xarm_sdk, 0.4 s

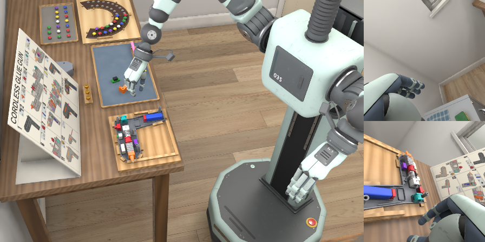R 441 -360 80, -1 3 -100, 96 28 0, 11, tips 13 22 105, 13 57 106, 5 36 63, -8 34 55. L 419 309 305, 0 0 -100, -100 0 0, 81, tips 13 10 103, 18 -89 104, 3 -89 105, -11 -90 102. Base. Camera 1007 569 1096, -44 -53 -73, -80 60 4
right.set_servo_cartesian([441.0, -360.2, 79.9, -179.8, -1.8, 106.3])
right.set_gripper_position(120)
right.move_thumb(12.7, 22.4, 104.7)
right.move_index(12.5, 56.6, 105.6)
right.move_middle(5.5, 36.3, 62.7)
right.move_ring(-8.4, 33.8, 55.1)
left.set_servo_cartesian([418.7, 308.6, 305.4, 179.9, -0.1, -90.1])
left.set_gripper_position(850)
left.move_thumb(12.6, 10.3, 103.3)
left.move_index(17.7, -89.0, 104.3)
left.move_middle(3.4, -89.5, 105.3)
left.move_ring(-10.6, -90.1, 102.1)
base.move(0.0, 0.0, 0.0)

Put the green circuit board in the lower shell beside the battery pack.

right.set_servo_cartesian([438.9, -401.2, 79.9, -179.5, -1.1, 76.0])
right.set_gripper_position(123)
right.move_thumb(12.8, 22.1, 104.7)
right.move_index(12.9, 56.8, 105.2)
right.move_middle(5.5, 36.2, 62.8)
right.move_ring(-7.9, 33.8, 55.3)
left.set_servo_cartesian([418.4, 308.5, 305.6, 179.9, 0.0, -90.1])
base.move(0.0, 0.1, 0.0)
